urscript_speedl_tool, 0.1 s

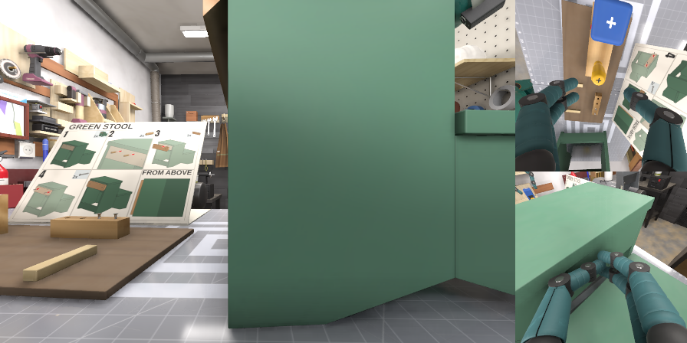R 166 -164 325, -68 47 56, 64 0 77, 0, tips 0 -2 142, 12 3 147, -12 1 146. L -507 -132 359, 7 100 5, -6 -5 100, 66, tips 0 42 146, 12 -41 147, -12 -41 147. Base. Head 25 0. Camera 1080, 0 0 100, 100 0 0

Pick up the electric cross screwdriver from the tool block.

speedl(in_tool([0.000, 0.000, 0.000, 0.00, 0.00, 0.00]), a=5) # right
rq_move(255) # right
set_thumb([0.000, 0.000, 0.000]) # right
set_index([0.000, 0.000, 0.000]) # right
set_middle([0.000, 0.000, 0.000]) # right
speedl(in_tool([0.129, -0.028, -0.045, -0.11, 0.33, 0.32]), a=5) # left
rq_move(122) # left
set_thumb([0.000, 0.000, 0.000]) # left
set_index([0.000, 0.000, 0.000]) # left
set_middle([0.000, 0.000, 0.000]) # left
set_base([0.000, 0.000, 0.00])
set_head([0.00, 0.00])
